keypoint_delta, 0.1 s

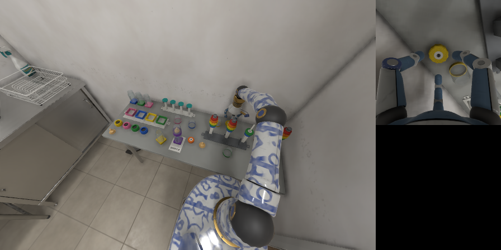R 321 729 592, 0 100 -1, -98 0 -21, 64, tips 0 -40 146, 35 20 147, -35 20 147. Base. Camera 1592, 0 80 59, 100 0 0

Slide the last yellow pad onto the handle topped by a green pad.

R500507500496499499505499501t500500500i500500500m500500500
